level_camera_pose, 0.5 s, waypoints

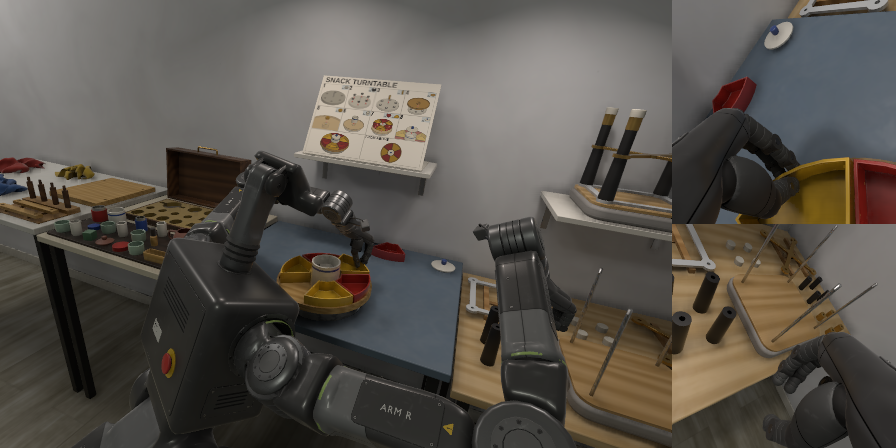R 400 401 545, 0 100 0, 97 0 25, 29, tips 15 24 124, 24 69 125, 6 69 125, -10 41 66, -21 40 59. L 116 512 978, -2 100 -4, -78 -4 -62, 0, tips 15 -39 124, 24 -51 125, 6 -52 124, -10 -43 55, -22 -41 51. Base. Camera 594, 3 37 93, 100 -8 0
R600600386500600500597500525029t500500500i500500500m500500500r500500500l500500500 L529628494498600496422496438000t500500500i500500500m500500500r500500500l500500500 B500500500

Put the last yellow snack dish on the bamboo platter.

Rt500499500 L529630495498600496422496438000t507458474i494522487m498519487l501501501
